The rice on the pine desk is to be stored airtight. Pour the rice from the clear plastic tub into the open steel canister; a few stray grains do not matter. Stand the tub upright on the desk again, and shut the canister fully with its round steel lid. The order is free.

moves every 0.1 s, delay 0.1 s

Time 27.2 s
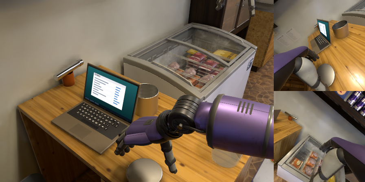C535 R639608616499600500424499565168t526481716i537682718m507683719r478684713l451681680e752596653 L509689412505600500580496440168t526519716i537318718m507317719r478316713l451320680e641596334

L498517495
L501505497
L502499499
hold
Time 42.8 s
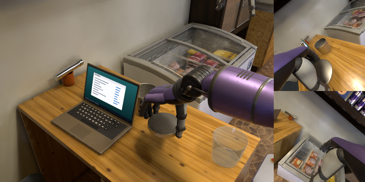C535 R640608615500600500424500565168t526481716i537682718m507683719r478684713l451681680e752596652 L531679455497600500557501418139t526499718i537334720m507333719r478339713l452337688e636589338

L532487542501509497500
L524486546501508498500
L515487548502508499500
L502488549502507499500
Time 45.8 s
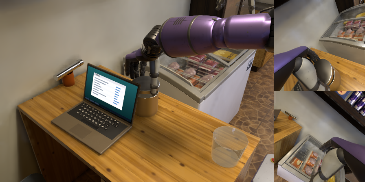C535 R640608615500600500424500565168t526481716i537682718m507683719r478684713l451681680e752596652 L510672518500600501537501407139t527499718i536334719m506333719r478339713l452337688e604559405

L501510499e494508527
L501507498e495508525
L502506498e494510524
L501506498e494510525
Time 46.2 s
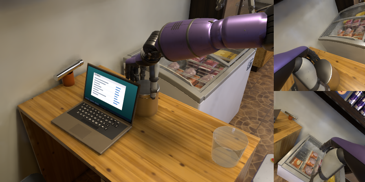C535 R639608616500600500424500565168t526481716i537682718m507683719r478684713l451681680e752596652 L510677518501600501537501407139t527499718i536334719m506333719r478339713l452337688e604558408

L502507498e494510525
L502510498e494512525
L501513498e494514525
Li500519502m501512500e494515524
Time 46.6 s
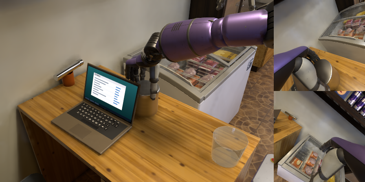C535 R640608615500600500424500565168t526481716i537682718m507683719r478684713l451681680e752596652 L510678518499600502537502407139t526499718i536335719m506334719r478339713l452337688e604556409

L502511497
L502507497
L502502497e493518515
L502498498e494518513
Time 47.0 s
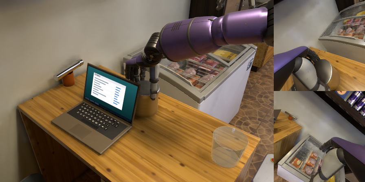C535 R640608615500600500424500565168t526481716i537682718m507683719r478684713l451681680e752596652 L510678518499600501537501407139t527499718i537334720m507334719r478339713l452337688e604556410

L502494498e494515515
L502491498
L502489499
hold
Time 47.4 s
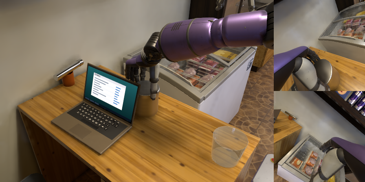C535 R639608616500600500424500565168t526481716i537682718m507683719r478684713l451681680e752596652 L510677518500600501537501407139t527499718i537334720m507333719r478339713l452337688e604556408

hold
hold
L501499498
L501501499
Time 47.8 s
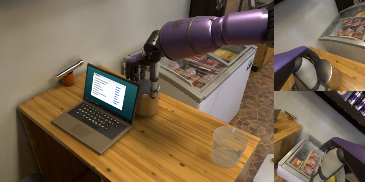C535 R639608616500600500424500565168t526481716i537682718m507683719r478684713l451681680e752596652 L510676518500600501537501407139t527499718i537334720m507333719r478339713l452337688e604556408

L502501499
L502500499
hold
hold
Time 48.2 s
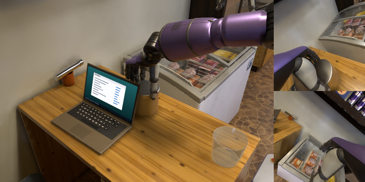C535 R640608616500600500424500565168t526481716i537682718m507683719r478684713l451681680e752596652 L510678518500600501537501407139t527499718i537334720m507333719r478339713l452337688e604557408

hold
Lt500472501i499516502m500510500
L501497498t500491501i500505501m500503500
Lt500501500i500499500m500499500r500499500l500499500
Lt500502500i500498500m500498500r500497500
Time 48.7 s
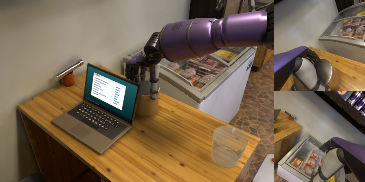C535 R640608616500600500424500565168t526481716i537682718m507683719r478684713l451681680e752596652 L510678518500600501537501407141t527500718i537333720m507333719r478339713l452337688e604557408

Lt500503500i500497500m500497500r500496500l500498500
L501495499t500503500i500496500m500496500r500495500l500496498
L501487499t500511500i500492500m500489500r500486500l500487494
L502477498t500514499i499493500m500487500r500487500l501487494
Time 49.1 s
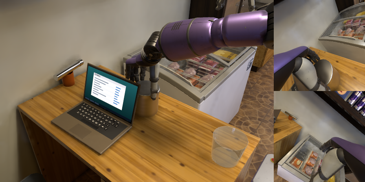C535 R640608616500600500424500565168t526481716i537682718m507683719r478684713l451681680e752596652 L510676518500600501537501407150t527504718i538328720m507328719r478333713l452335688e604557408

L504465497t500512498r500488500l500489494
L506458495i500495499r500492500l499493496
L510454491i500495499
L515455486l499499500e504490498
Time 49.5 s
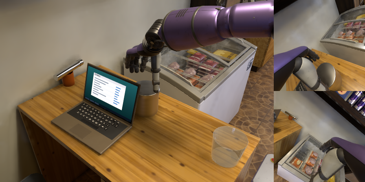C535 R640608616500600500424500565168t526481716i537682718m507683719r478684713l451681680e752596652 L512659517499600502537502407168t527519716i537318718m507317719r478316713l451319680e608547402

L520458482l499500500
L522462479
L521468481l500499500
L518475483
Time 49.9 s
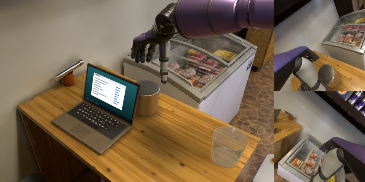C535 R640608615500600500424500565168t526481716i537682718m507683719r478684713l451681680e751596652 L521643510497600503538504407168t527519716i537319719m507317719r478316713l451322682e615540388

L511486489
hold
hold
hold
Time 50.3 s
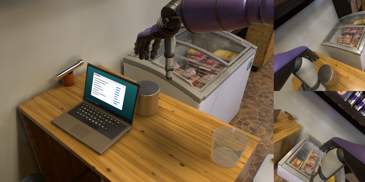C535 R640608615500600500424500565168t526481716i537682718m507683719r478684713l451681680e752596652 L523640508499600502537502407168t527519716i537319719m507317719r478316713l451319680e617538385

hold
hold
L502499497
hold
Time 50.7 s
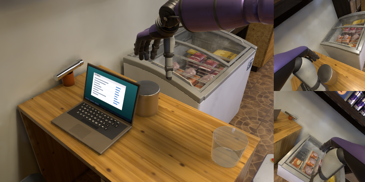C535 R640608615500600500424500565168t526481716i537682718m507683719r478684713l451681680e752596652 L523640507500600501537501407168t527519716i537319719m507317719r478316713l451319680e616538387

L501499497
hold
L502498498
hold
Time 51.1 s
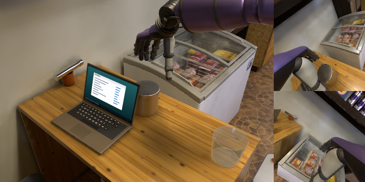C535 R640608616500600500424500565168t526481716i537682718m507683719r478684713l451681680e752596652 L523640507500600501537501407168t527519716i537319719m507317719r478316713l451319680e616538387

hold
hold
hold
hold
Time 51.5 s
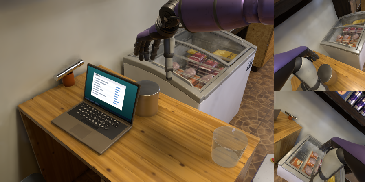C535 R639608616500600500424500565168t526481716i537682718m507683719r478684713l451681680e752596652 L523640507500600501537501407168t527519716i537319719m507317719r478316713l451319680e616538387

hold
hold
hold
hold
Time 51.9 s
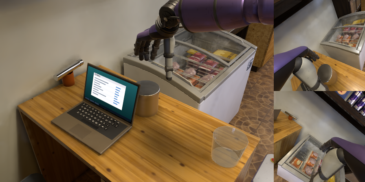C535 R640608616500600500424500565168t526481716i537682718m507683719r478684713l451681680e752596652 L523640507500600501537501407168t527519716i537319719m507317719r478316713l451319680e616538387

hold
hold
hold
hold
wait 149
done
